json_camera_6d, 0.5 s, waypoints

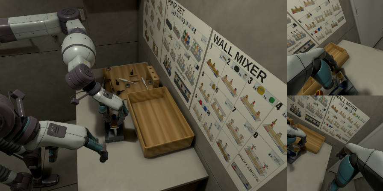R -194 178 533, -2 72 69, 99 -7 10, 119, tips 21 -14 152, 30 130 154, 6 130 154. L -139 110 838, -3 73 68, -100 -5 1, 32, tips 21 -32 154, 34 -84 155, 9 -84 155. Camera 1711, 2 -72 -69
{"right": {"position": [-0.194, 0.178, 0.533], "rotation": [-0.115, -0.688, 0.717, 0.993, -0.067, 0.095], "gripper": 0.119, "thumb": [0.021, -0.014, 0.152], "index": [0.030, 0.130, 0.154], "middle": [0.006, 0.130, 0.154]}, "left": {"position": [-0.139, 0.110, 0.838], "rotation": [-0.036, 0.682, -0.730, -0.999, -0.045, 0.008], "gripper": 0.032, "thumb": [0.021, -0.032, 0.154], "index": [0.034, -0.084, 0.155], "middle": [0.009, -0.084, 0.155]}}

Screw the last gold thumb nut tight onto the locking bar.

{"right": {"position": [-0.195, 0.178, 0.533], "rotation": [-0.115, -0.688, 0.717, 0.993, -0.067, 0.095], "gripper": 0.119, "thumb": [0.021, -0.014, 0.152], "index": [0.030, 0.130, 0.154], "middle": [0.006, 0.130, 0.155]}, "left": {"position": [-0.157, 0.033, 0.880], "rotation": [0.124, 0.682, -0.721, -0.992, 0.064, -0.110], "gripper": 0.035, "thumb": [0.021, -0.031, 0.154], "index": [0.034, -0.086, 0.155], "middle": [0.009, -0.086, 0.155]}}
